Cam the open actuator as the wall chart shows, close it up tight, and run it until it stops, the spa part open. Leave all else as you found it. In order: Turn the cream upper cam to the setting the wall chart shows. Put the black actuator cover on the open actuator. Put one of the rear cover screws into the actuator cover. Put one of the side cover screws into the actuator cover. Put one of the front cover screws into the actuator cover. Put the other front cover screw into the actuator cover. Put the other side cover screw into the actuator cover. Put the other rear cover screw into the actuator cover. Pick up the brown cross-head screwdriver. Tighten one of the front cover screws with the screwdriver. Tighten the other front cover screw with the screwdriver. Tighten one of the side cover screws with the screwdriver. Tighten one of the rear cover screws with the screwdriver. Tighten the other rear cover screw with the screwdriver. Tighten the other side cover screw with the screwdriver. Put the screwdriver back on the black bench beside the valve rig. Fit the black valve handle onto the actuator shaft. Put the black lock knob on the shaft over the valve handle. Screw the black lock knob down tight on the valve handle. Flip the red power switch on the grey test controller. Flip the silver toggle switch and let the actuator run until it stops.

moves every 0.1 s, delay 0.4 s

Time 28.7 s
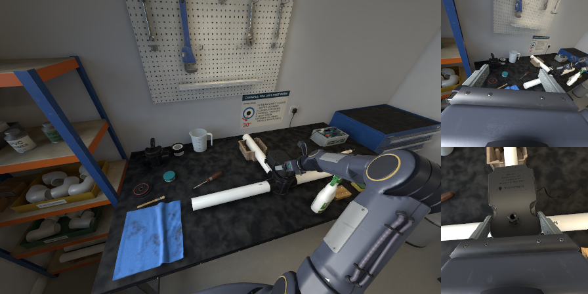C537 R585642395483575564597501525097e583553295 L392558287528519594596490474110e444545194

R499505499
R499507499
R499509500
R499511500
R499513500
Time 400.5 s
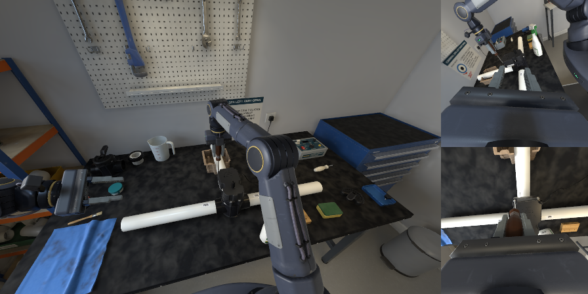C537 R496616389500600500598500517027e527555316 L425591323589530533516548414042e403542237

R502508499499562500500e486502497
R502508498499563500500e487502496
R502508498499563500500e488502497
R502508498499564500500e487503497
R502508498499563500500e487504498
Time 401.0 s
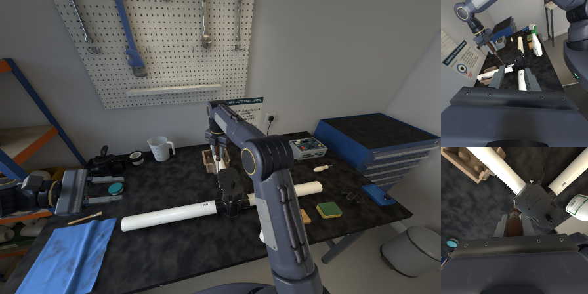C537 R496616389500600501578501437027e524555315 L425591323589530533516548414042e403542238

R501508498499563500500e486505499
R501508498498564500500e486505499
R502508498498563500500e486506500
R502508498499564501500e486505499
R502508498499562500500
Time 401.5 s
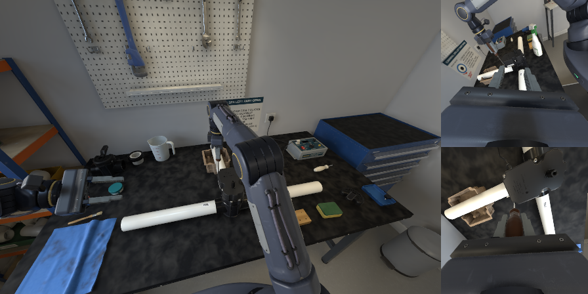C537 R496616389500600502478502402027e518554312 L425591323589530533516548414042e403542238

R501508498498562500500
R501508498498564500500
R501508498499563500500
R502508498499564500500
R502508498499563501500e485509500
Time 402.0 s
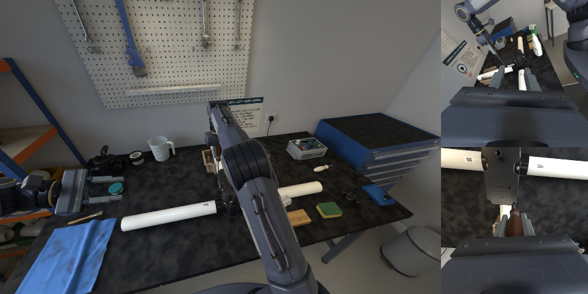C537 R496616389500600501401501488027e511557311 L425591323589530533516548414042e403542238

R502508498499563501500
R501508498498563500500
R501508498498564500500
R501508498498564500500
R501508498498564500500
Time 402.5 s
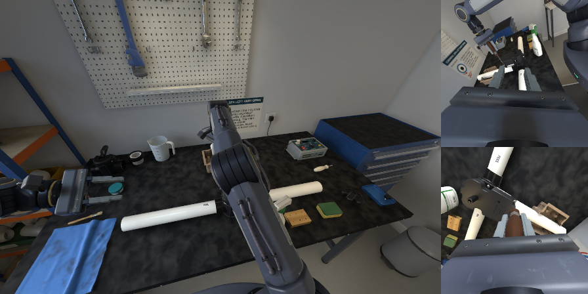C537 R496616388500600501435499576027e506558310 L425591323589530533516548414042e403542238

R501508498498562500500e486511501
R501508498498562500500e485513501
R501508498498563500500
R501508498498560500500
R501508498498539500500
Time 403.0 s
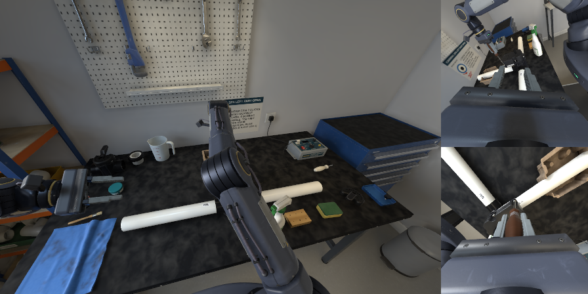C537 R496616389499600501541499591027e502561310 L425591323589530533516548414042e403542238

hold
R501508498499504500500
hold
hold
hold
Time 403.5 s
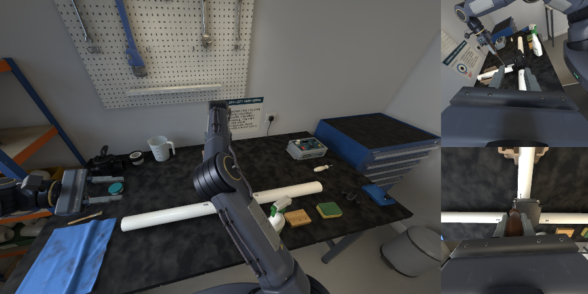C537 R496617389500600501596500528027e497565310 L425591323589530533516548414042e403542238

R501501499
R501496500498496500500
R501495500499475500500
R501495499500452501500
R501497498500442501500e507495501
R502498499500439500500
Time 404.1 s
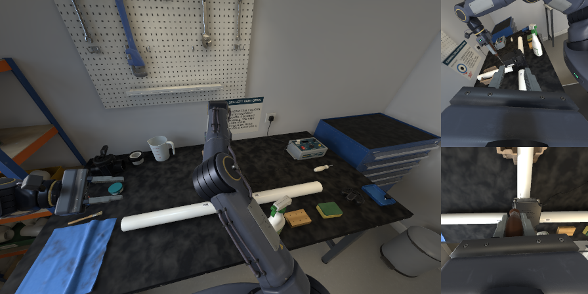C537 R496616388500600500596500528027e497565310 L425591323589530533516548414042e403542237

R502500499500438500500
R502500499500440501500
R502499499500440501500
R501499499500439500500e507497501
R501499499501439500500
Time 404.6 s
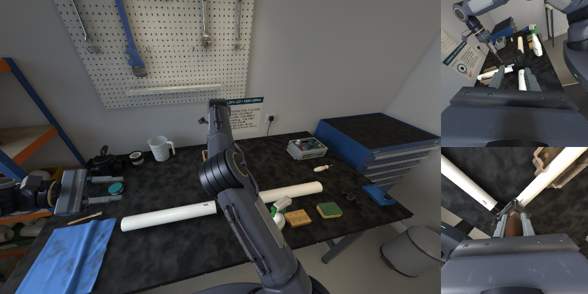C537 R496615388500600499539501592027e500563310 L425591323589530533516548414042e403542237

R501500499500439500500
R502499499500439500500
R502499499500439500500e508497502
R501499498500439500500
R501499499500438500500
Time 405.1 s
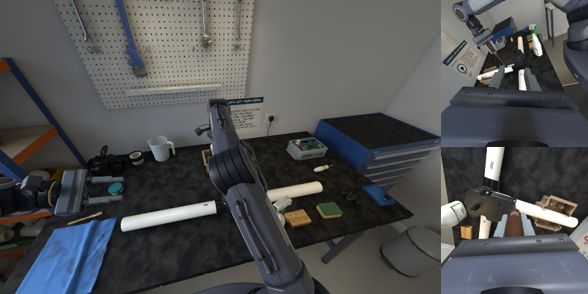C537 R496616388500600499436500577027e505560311 L425591323589530533516548414042e403542237

R502499499500438500500
R502499499500439500500
R501499499500439500500e508499502
R501499500500440500500
R501499500500439500500
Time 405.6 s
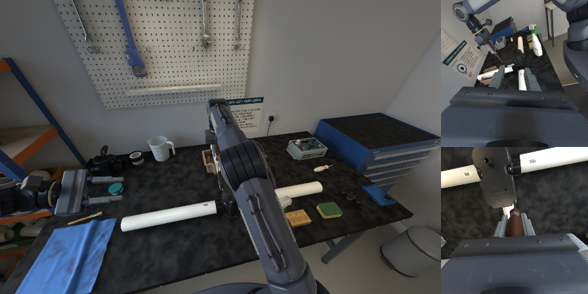C537 R496615388501600499403501477027e511557311 L425591323589530533516548414042e403542237

R501499499500439501500
R501499499500439501500
R501500499501438500500e508499503
R501499499501439500500
R500499498500440500500
